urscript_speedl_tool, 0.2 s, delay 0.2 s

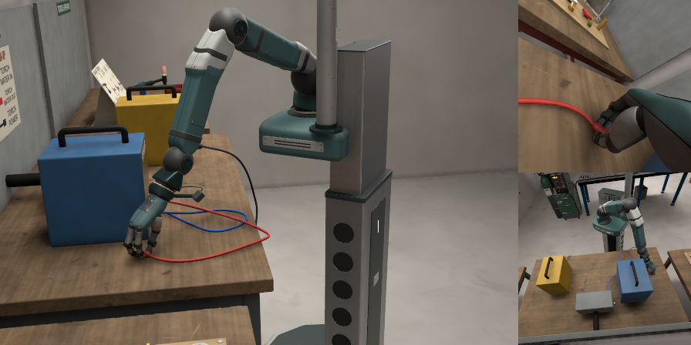R -299 642 1310, -14 99 4, -62 -5 -79, 12, tips 15 33 124, 21 59 125, 4 61 125. Base. Camera 1507, -1 32 95, 100 3 0

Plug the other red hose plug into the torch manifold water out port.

speedl(in_tool([0.000, 0.000, 0.000, 0.00, 0.00, 0.00]), a=5)
rq_move(255)
set_thumb([0.000, 0.000, 0.000])
set_index([0.000, 0.000, 0.000])
set_middle([0.000, 0.000, 0.000])
set_base([0.000, 0.000, 0.00])
